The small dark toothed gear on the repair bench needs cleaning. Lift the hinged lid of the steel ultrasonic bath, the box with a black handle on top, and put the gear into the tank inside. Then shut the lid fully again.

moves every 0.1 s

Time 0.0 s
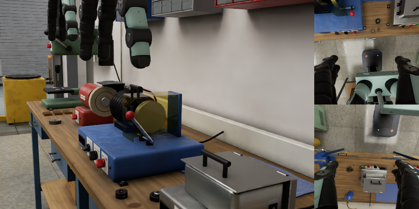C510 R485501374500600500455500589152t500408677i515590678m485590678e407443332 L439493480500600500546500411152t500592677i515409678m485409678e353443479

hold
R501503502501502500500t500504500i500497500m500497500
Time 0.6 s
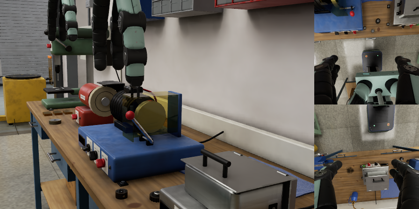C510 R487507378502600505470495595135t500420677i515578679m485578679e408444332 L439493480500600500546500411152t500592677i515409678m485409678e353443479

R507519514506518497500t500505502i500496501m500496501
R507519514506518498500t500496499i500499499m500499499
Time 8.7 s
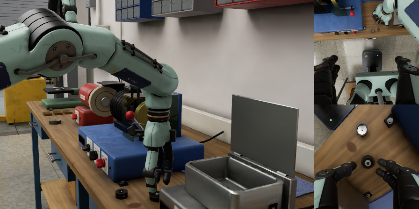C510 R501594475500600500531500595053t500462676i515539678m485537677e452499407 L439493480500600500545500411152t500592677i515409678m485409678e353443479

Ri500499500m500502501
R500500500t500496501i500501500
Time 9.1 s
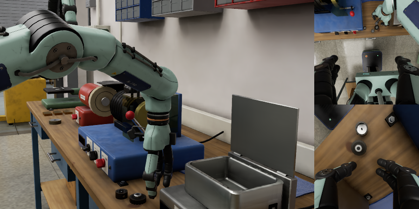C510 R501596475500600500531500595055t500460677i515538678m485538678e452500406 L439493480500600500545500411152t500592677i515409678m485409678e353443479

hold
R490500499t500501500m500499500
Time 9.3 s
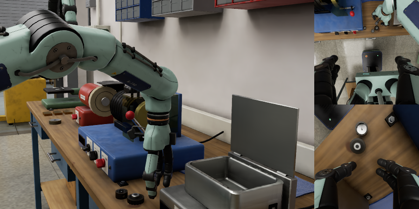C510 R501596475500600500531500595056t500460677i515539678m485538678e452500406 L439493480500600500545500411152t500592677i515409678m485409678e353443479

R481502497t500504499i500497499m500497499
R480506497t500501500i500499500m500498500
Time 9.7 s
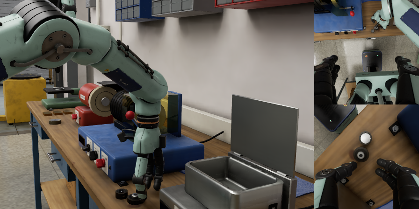C510 R494598474500600500531500595052t500462676i515537678m485536678e451495404 L439493480500600500546500411152t500592677i515409678m485409678e353443479

R497513499t500501500i500500501m500499500
R499509499t500499500i500499500m500501500
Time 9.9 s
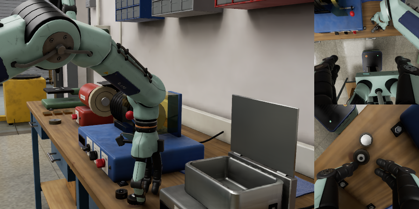C510 R493601474500600500531500595046t500466676i515535678m485534677e451496405 L439493480500600500546500411152t500592677i515409678m485409678e353443479

Rt500497501
hold
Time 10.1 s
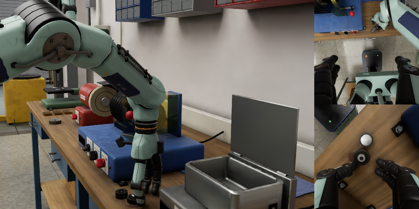C510 R493601474500600500531500595048t500464676i515536678m485535678e451496405 L439493480500600500545500411152t500592677i515409678m485409678e353443479

R500502500t500498501i500501501m500502501
Rt500497501
Rm500502501
R499502499t500496501i500503501m500503501
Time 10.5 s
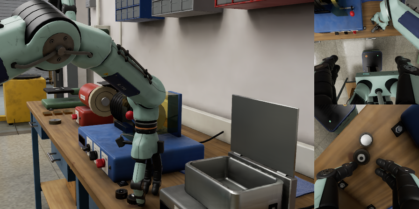C510 R493601474500600500531500595049t500463677i515535678m485535678e451496405 L439493480500600500545500411152t500592677i515409678m485409678e353443479

R498499496t500494500i500505500m500505500
R495496494m500505500
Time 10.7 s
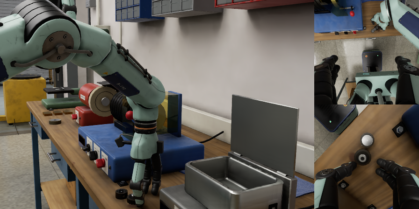C510 R493601473500600500531500595056t500459677i515538678m485538678e451495404 L439493480500600500545500411152t500592677i515409678m485409678e353443479

R491494494t500498500i500503500
R487495495t500502500i500499500m500499500
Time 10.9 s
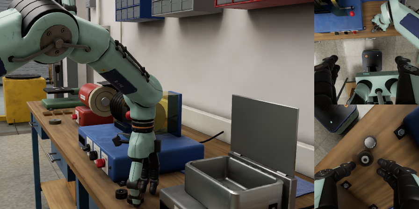C510 R491600472500600500531500595059t500458677i515540678m485540678e451493403 L439493480500600500545500411152t500592677i515409678m485409678e353443479

R487499499t500504499i500497499m500497499
R488503502t500501500i500499500m500499500
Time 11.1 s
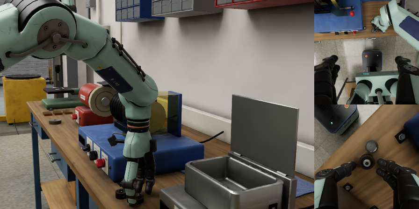C510 R488600472500600500531500595055t500461676i515538678m485538678e450491402 L439493480500600500546500411152t500592677i515409678m485409678e353443479

R492505503t500501500i500499500m500499500
R496505501t500505500i500496500m500496500
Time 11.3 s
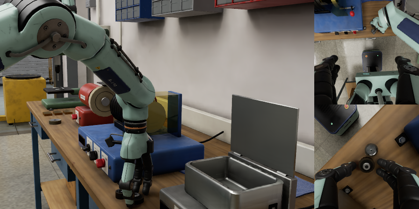C510 R486601473500600500531500595055t500461677i515538678m485538678e449490403 L439493480500600500546500411152t500592677i515409678m485409678e353443479

R499504500t500501500i500499500m500499500
Rt500502500i500498500m500498500
Rt500505499i500496499m500496499
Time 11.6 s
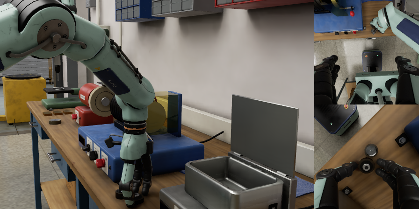C510 R486601473500600500531500595051t500463676i515536678m485537678e449491403 L439493480500600500545500411152t500592677i515409678m485409678e353443479

Rt500504500
Rt500503500i500498500m500498500
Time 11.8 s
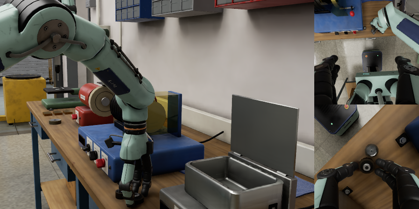C510 R486601473500600500531500595046t500466676i515534677m485534677e449491403 L439493480500600500545500411152t500592677i515409678m485409678e353443479

Rt500497501i500502501m500502501
Rt500501500i500500501m500500501
Rt500505500i500496500m500496500
Rt500505500
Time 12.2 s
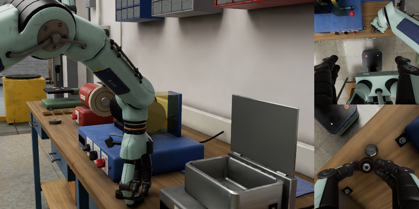C510 R486601473500600500531500595045t500466676i515534678m485534678e449491403 L439493480500600500545500411152t500592677i515409678m485409678e353443479

Rt500505500i500496500m500496500
Rt500505500i500496500m500496500
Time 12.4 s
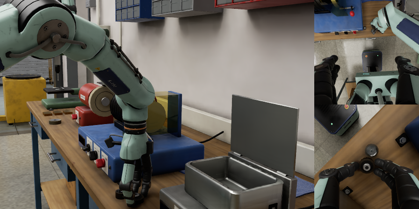C510 R486601472500600500531500595039t500469677i515531678m485531678e449491403 L439493480500600500545500411152t500592677i515409678m485409678e353443479

Rt500505500i500496500m500496500
Rt500505500i500496500m500496500
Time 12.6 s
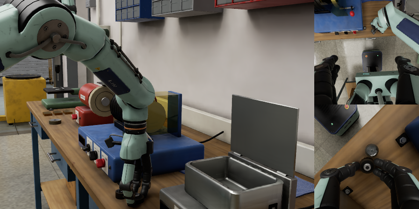C510 R486601472500600500531500595035t500471677i515528678m485529678e449491403 L439493480500600500545500411152t500592677i515409678m485409678e353443479

Rt500501500i500496500m500500501
Rt500504499i500499500m500498500
Rt500510497i500495498m500494498
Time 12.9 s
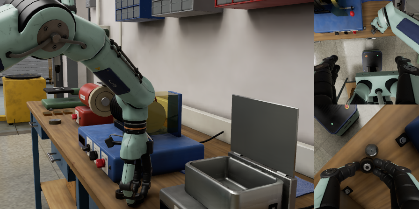C510 R486601473500600500531500595035t500470677i515527678m485528678e449491403 L439493480500600500545500411152t500592677i515409678m485409678e353443479

Rt500515495i500491497m500490497
Rt500515495i500490497m500490497
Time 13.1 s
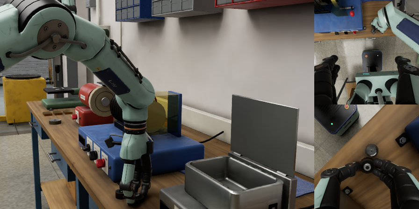C510 R486601473500600500531500595032t500472676i515527678m485527678e449491403 L439493480500600500545500411152t500592677i515409678m485409678e353443479

Rt500515495i500489497m500489497
hold
hold
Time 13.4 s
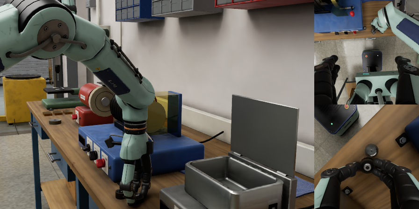C510 R486601473500600500531500595031t500473676i515527677m485527678e449491403 L439493480500600500545500411152t500592677i515409678m485409678e353443479

R500490500
R500478500
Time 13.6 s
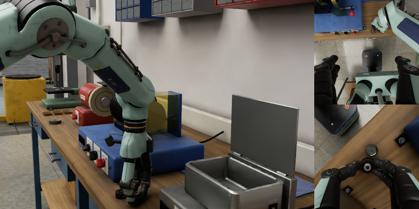C510 R486599473500600500531500595031t500473676i515527677m485527678e449490403 L440493480500600500546500411152t500592677i515409678m485409678e353443479

R500464500500499499500
R499456500500497499500e493480490
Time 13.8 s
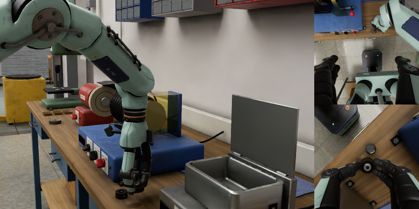C510 R486591473501600500530500595031t500473676i515527677m485527678e448486401 L439493480500600500545500411152t500592677i515409678m485409678e353443479

R499450500501495498500
R500449499501493497500
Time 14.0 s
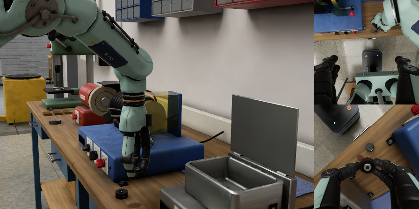C510 R486580472502600501526498597031t500473676i515527677m485527678e446481398 L439493480500600500546500411152t500592677i515409678m485409678e353443479

R500448499501492496500
R503449498501492496500
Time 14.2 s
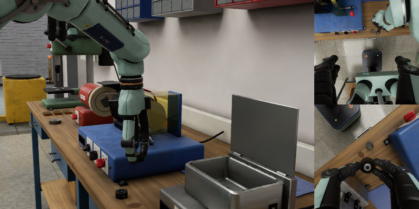C510 R486569472506600503520496598031t500473676i515527677m485527678e443476396 L439493480500600500545500411152t500592677i515409678m485409678e353443479

R509453492501490497500
R518459485500488498500
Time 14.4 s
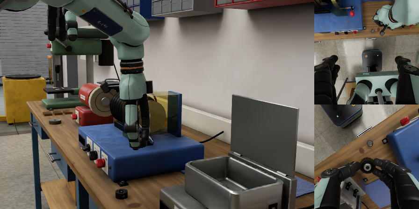C510 R489559470508600504512495599031t500473676i515527677m485527678e441472393 L439493480500600500545500411152t500592677i515409678m485409678e353443479

R528470476500487498500
R535482471499487499500
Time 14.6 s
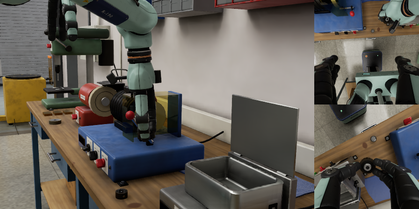C510 R495553465509600505502495600031t500473676i515527677m485527678e441470389 L439493480500600500545500411152t500592677i515409678m485409678e353443479

R539493468499487500500
R540498467499488500500
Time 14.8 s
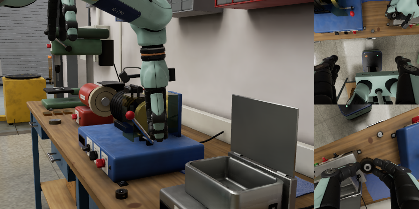C510 R504552458508600505492496600031t500473676i515527677m485527678e444471385 L439493480500600500545500411152t500592677i515409678m485409678e353443479

R540500467498488500500
R540500467498488500500
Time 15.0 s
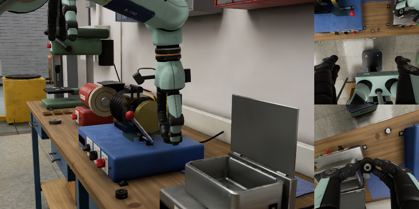C510 R512552451507600504483497599031t500473676i515527677m485527678e447473383 L439493480500600500545500411152t500592677i515409678m485409678e353443479

R540500467499488500500
R540500467499488499500
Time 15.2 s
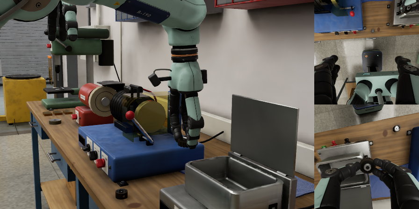C510 R521552444507600504475497597031t500473676i515527677m485527678e451476381 L439493480500600500546500411152t500592677i515409678m485409678e353443479

R539500467498488499500
R539502468498488500500
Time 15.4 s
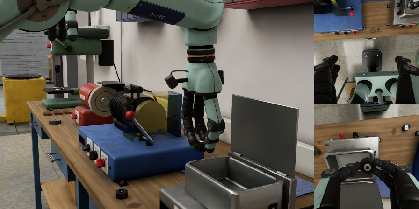C510 R529552437507600504466499594031t500473676i515527677m485527678e454480379 L439493480500600500545500411152t500592677i515409678m485409678e353443479

R536510471498488501500
R532520474498490501500
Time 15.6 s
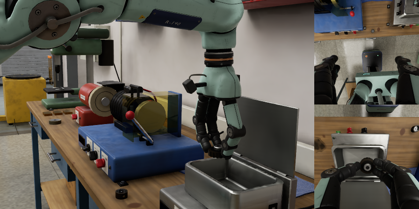C510 R537555431505600503458499591031t500473676i515527677m485527678e458486380 L439493480500600500546500411152t500592677i515409678m485409678e353443479

R521531483498494502500
R509538493498497503500
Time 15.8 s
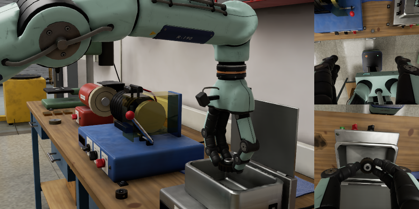C510 R540562428503600502455499589031t500473676i515527677m485527678e461493381 L439493480500600500545500411152t500592677i515409678m485409678e353443479

R502538499498499503500
R501532501498500502500
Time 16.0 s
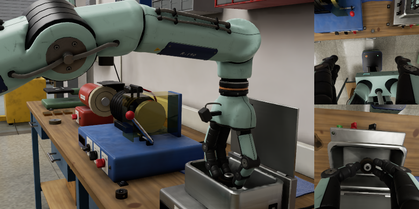C510 R540570428501600501455500589031t500473676i515527677m485527678e463498382 L439493480500600500546500411152t500592677i515409678m485409678e353443479

R501523500
R500516500
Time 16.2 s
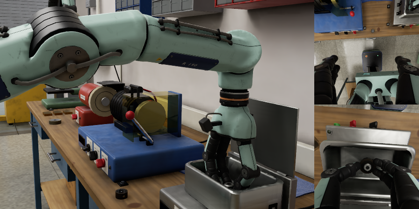C510 R541575428500600500455500589031t500473676i515527677m485527678e464501383 L439493480500600500546500411152t500592677i515409678m485409678e353443479

R499508500
hold
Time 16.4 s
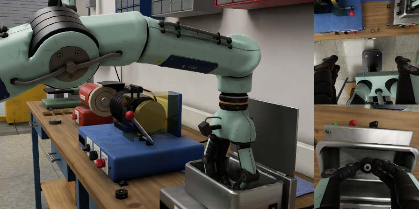C510 R540576428500600500455500589031t500473676i515527677m485527677e464501382 L439493480500600500545500411152t500592677i515409678m485409678e353443479

hold
Rt500510497i500492498m500492498
Rt500503499i500497499m500497499
Rt500499500i500501500m500501500
hold
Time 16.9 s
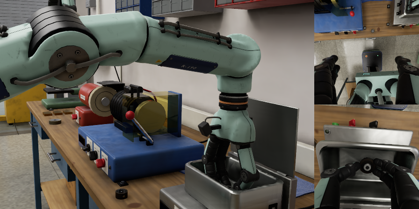C510 R540576428500600500455500589034t500471676i515528678m485528678e464500382 L439493480500600500545500411152t500592677i515409678m485409678e353443479

Ri500501500m500501500
Rt500499500i500501500m500501500
Rt500497500i500503500m500503500
Rt500493500i500506500m500506500
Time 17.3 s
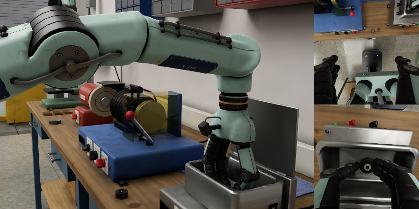C510 R540576428500600500455500589036t500470676i515529678m485529678e464500382 L439493480500600500545500411152t500592677i515409678m485409678e353443479

Rt500493500i500507500m500507500
Rt500493500i500507500m500507500
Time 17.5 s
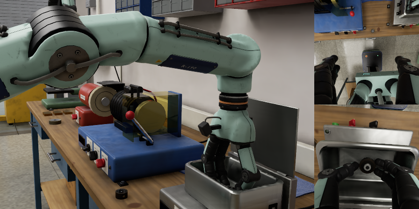C510 R540576428500600500455500589045t500465676i515533677m485533678e464500382 L439493480500600500545500411152t500592677i515409678m485409678e353443479

R500498500t500497500i500506500m500506500
R500488500t500497501i500509501m500508501
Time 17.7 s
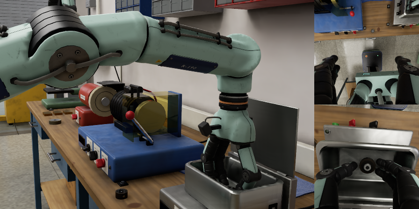C510 R540576428500600500455500589051t500462676i515536677m485537677e464500382 L439493480500600500545500411152t500592677i515409678m485409678e353443479

R500475500t500498501i500504501m500504501
R500462500500501500500t500495500i500504500m500504500
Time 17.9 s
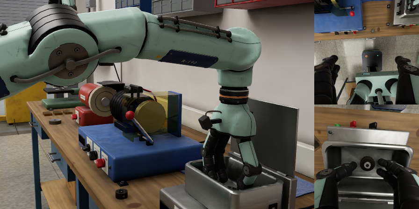C510 R541571428500600500455500589057t500461677i515541678m485541678e464499383 L439493480500600500545500411152t500592677i515409678m485409678e353443479

R499454500500502500500t500497500i500499500m500501500
R499452500501507499500t500495500i500503500m500503500
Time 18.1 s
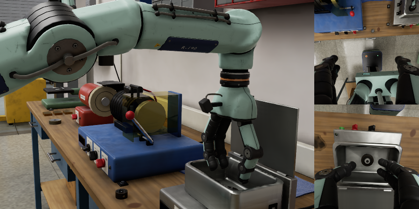C510 R541561428501600500456500590061t500458677i515541678m485542678e462498385 L439493480500600500546500411152t500592677i515409678m485409678e353443479

R498455499503513498500t500498500i500501500m500501500
R498460499503517497500t500495500i500505500m500504500
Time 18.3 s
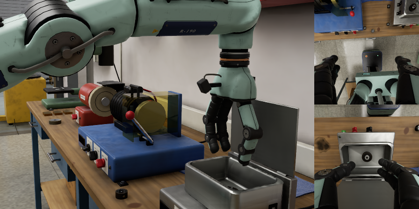C510 R540551428502600502464499593063t500456677i515542678m485543678e461495385 L439493480500600500545500411152t500592677i515409678m485409678e353443479

R498465499503518497500t500499500i500501500m500501500
R499467499504519497500t500496500i500504500m500504500
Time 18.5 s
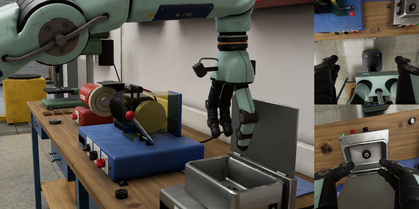C510 R540544428505600504477497597067t500454677i515544678m485544678e459491384 L439493480500600500545500411152t500592677i515409678m485409678e353443479

R499467499504519496500t500499500i500502500m500502500
R498469499503518496500t500495500i500505500m500505500
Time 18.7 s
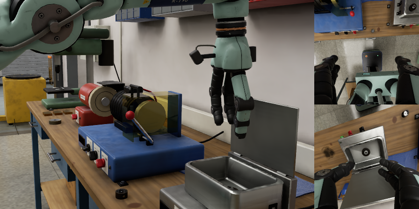C510 R540537427509599506491495599070t500453677i515546678m485546678e457487383 L439493480500600500546500411152t500592677i515409678m485409678e353443479

R499472500504518497500t500499500i500502500m500502500
R501478501504518497500t500496500i500504500m500504500
